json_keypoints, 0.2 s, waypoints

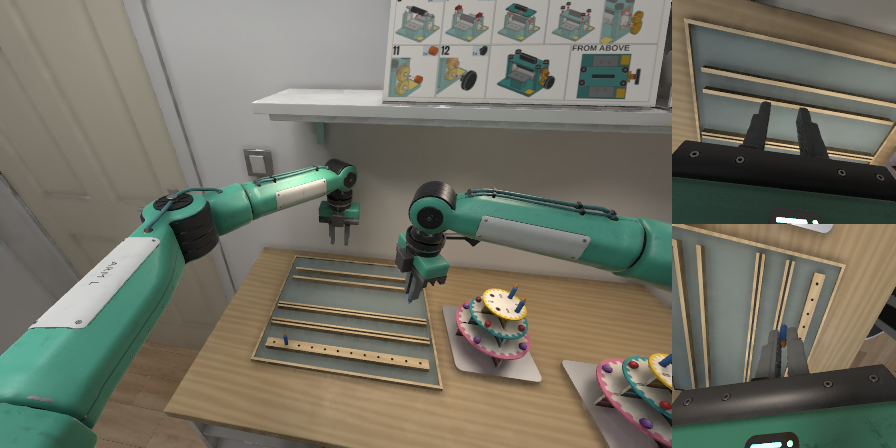R 544 -89 190, 0 1 -100, -92 -38 0, 8. L 755 98 148, 0 -1 -100, 2 -100 1, 30. Base. Camera 145 13 615, 82 13 -55, 15 -99 0
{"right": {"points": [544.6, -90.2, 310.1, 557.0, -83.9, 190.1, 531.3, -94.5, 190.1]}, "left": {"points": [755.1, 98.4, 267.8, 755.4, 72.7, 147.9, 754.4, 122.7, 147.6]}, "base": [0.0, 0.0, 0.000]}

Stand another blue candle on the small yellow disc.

{"right": {"points": [577.1, -202.5, 326.7, 588.3, -197.3, 206.7, 565.2, -206.9, 206.7]}, "left": {"points": [755.0, 98.7, 266.8, 755.1, 73.1, 146.9, 754.4, 123.1, 146.7]}, "base": [0.2, 0.5, 0.000]}
